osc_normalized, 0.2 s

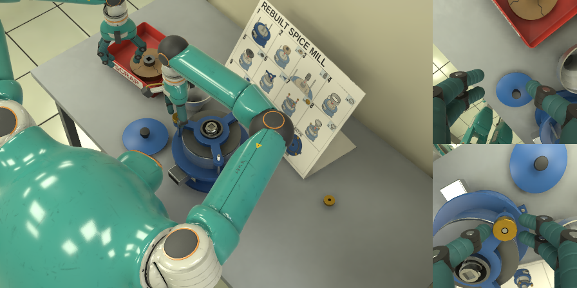R 398 99 172, -1 0 -100, 56 83 0, 32, tips 0 -25 145, 12 24 147, -12 24 146. L 440 318 202, 0 1 -100, 66 -76 0, 49, tips 0 34 145, 12 -32 147, -12 -32 146. Base. Camera -293 -529 1382, 46 34 -82, 60 -80 1

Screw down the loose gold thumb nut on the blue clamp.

[0.002, -0.003, -0.001, 0.000, -0.001, 0.679, 0.49, 0.000, 0.000, 0.000, 0.000, 0.000, 0.000, 0.000, 0.000, 0.000, 0.000, 0.000, 0.000, 0.000, 0.000, 0.000, 0.22, 0.000, 0.000, 0.000, 0.000, 0.000, 0.000, 0.000, 0.000, 0.000, 0.000, 0.000, 0.000]
